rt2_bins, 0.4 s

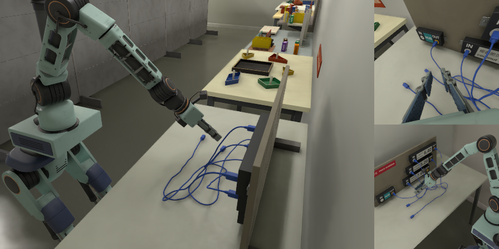R 601 181 128, 51 48 -72, 69 -72 0, 28. Base. Camera 845 -712 666, -32 82 -48, 93 38 2

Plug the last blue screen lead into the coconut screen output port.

0 105 150 125 125 132 185 204 128 128 128
